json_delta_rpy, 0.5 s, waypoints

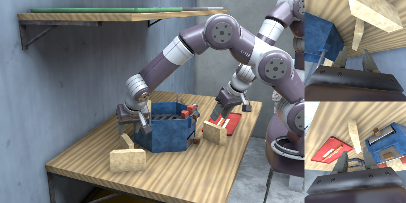R 335 -36 114, 45 -25 -86, 52 86 2, 44. L 583 236 115, 43 -42 -80, 70 71 0, 44. Base. Camera 77 1086 513, 42 -86 -29, -90 -44 -1

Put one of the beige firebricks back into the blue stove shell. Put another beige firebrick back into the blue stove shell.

{"right": {"position": {"x": -0.5, "y": 10.9, "z": -2.7}, "rotation": {"roll": -1.7, "pitch": -0.4, "yaw": 2.4}}, "left": {"position": {"x": -2.9, "y": 5.4, "z": -7.8}, "rotation": {"roll": -0.7, "pitch": 0.0, "yaw": 1.6}}}
